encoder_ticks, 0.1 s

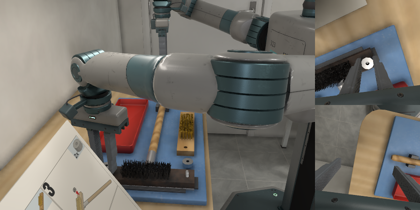R joints 106 66 -81 126 -70 105 -106, 444 -346 169, 0 0 -100, 20 98 0, 128. L joints 104 31 -105 85 -78 83 113, 680 187 62, 0 0 -100, 87 -49 0, 27. Torso joints 554. Camera 613 765 505, -11 -89 -44, -99 14 -4
3258,2798,1124,3477,1247,3244,844,128,3232,2399,852,3019,1166,2996,3332,27,554

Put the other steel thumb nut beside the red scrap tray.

3257,2798,1124,3477,1247,3243,844,128,3248,2395,826,3018,1184,2981,3734,17,555
